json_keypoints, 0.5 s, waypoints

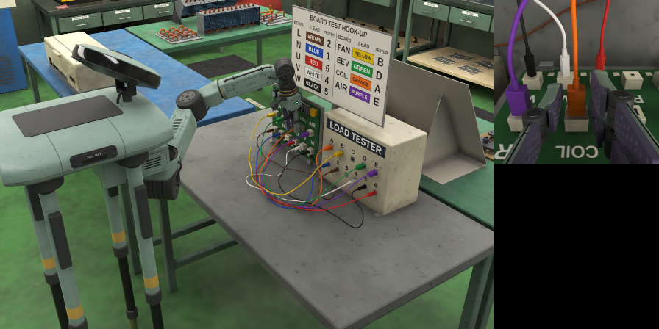R 835 92 1016, 20 -1 -98, 2 100 0, 26. Base. Camera -328 -1395 1900, 47 74 -49, 84 -54 -2
{"arm": {"points": [811.1, 92.8, 1133.5, 834.2, 68.9, 1015.9, 834.9, 115.0, 1015.7]}, "base": [0.0, 0.0, 0.000]}

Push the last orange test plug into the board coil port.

{"arm": {"points": [767.7, 93.6, 1162.3, 790.5, 57.8, 1044.6, 791.7, 128.0, 1044.5]}}
